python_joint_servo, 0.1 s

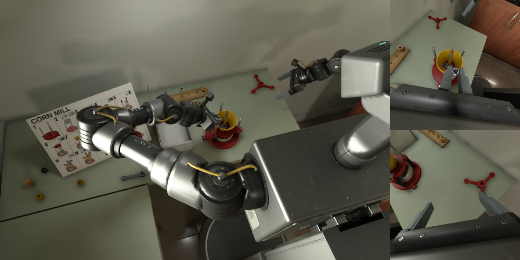R joints 71 50 -100 89 -30 4 -115, 586 -260 136, 31 54 -79, 87 -50 0, 108. L joints 79 47 -109 122 -24 -13 -106, 449 110 217, 19 -68 -70, -96 -26 -1, 15. Torso joints 873. Base. Camera -78 373 1128, 47 -15 -87, -27 -96 2
right.servo_j([1.239, 0.868, -1.750, 1.550, -0.520, 0.073, -2.003])
right.gripper.move(0.108)
left.servo_j([1.383, 0.828, -1.895, 2.131, -0.424, -0.220, -1.854])
left.gripper.move(0.015)
torso.move(0.873)
base.move(0.000, 0.000, 0.000)

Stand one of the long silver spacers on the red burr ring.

right.servo_j([1.238, 0.867, -1.750, 1.549, -0.519, 0.073, -2.004])
left.servo_j([1.338, 0.818, -1.907, 2.096, -0.387, -0.224, -1.904])
left.gripper.move(0.007)
